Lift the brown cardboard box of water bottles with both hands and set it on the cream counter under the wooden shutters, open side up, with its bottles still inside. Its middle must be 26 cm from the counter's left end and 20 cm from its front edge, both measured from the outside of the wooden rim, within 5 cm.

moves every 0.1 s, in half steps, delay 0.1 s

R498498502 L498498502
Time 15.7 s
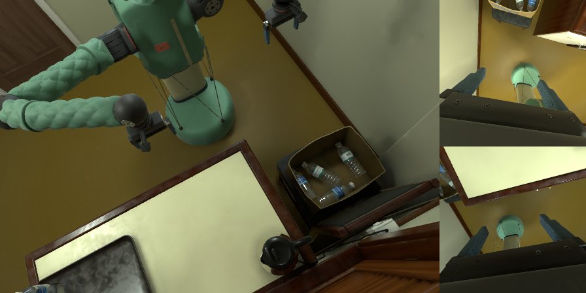C568 R411722337500600500411500455110e288688359 L522724438500600500411500455110e541664563

R504502504500502500500 L501504506
R513508509498504500500 L507516509
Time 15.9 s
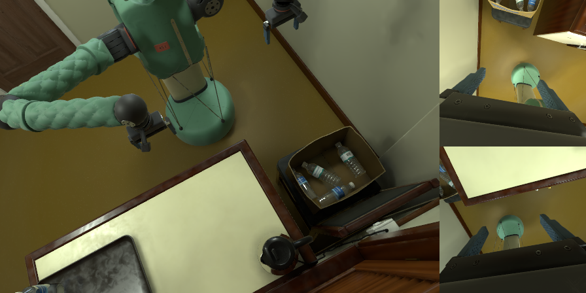C568 R411722337500600500411500455110e288688359 L522724438500600500411500455110e542665563

R523514512498506500500 L514526515498500500500
R530516513498508502500 L518532518
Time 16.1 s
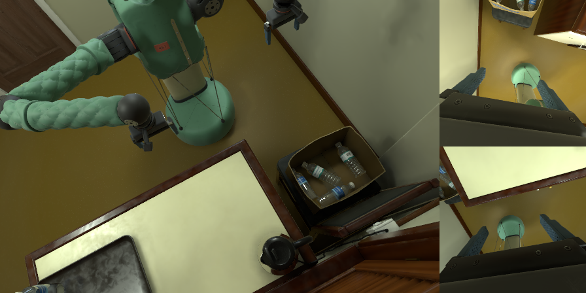C568 R412723338500600500410499456110e289688358 L522726439500600500411500455110e542666564

R540524518496510502500 L525544524498500498500
R555532524494512503496e559486488 L533562529496500498497
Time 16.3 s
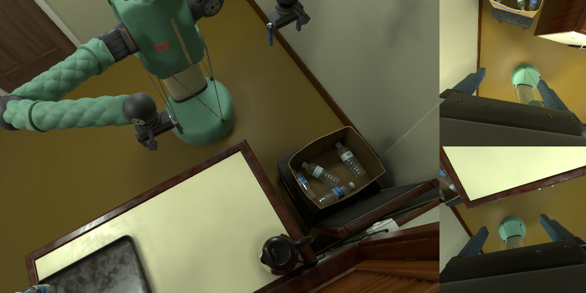C568 R417725340499600499409498459110e292687357 L525731441500600499411499455110e544669566

R565540527494516503500e571484486 L540576536496500498500
R574542532494518503495e579486486 L546582539496500498500
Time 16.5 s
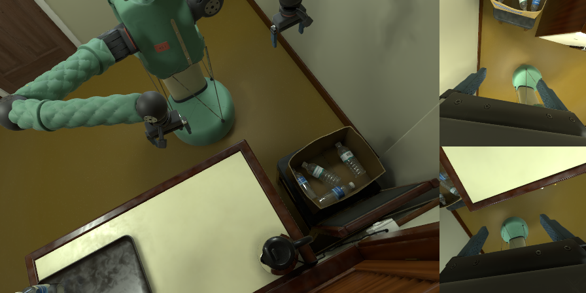C568 R424730342497600497407496464107e298686356 L529739444500600497411499455107e548676570

R576546532494518503500e585490487 L546584539496502498500
R574544530494518501500e587492489 L546584537496502498497
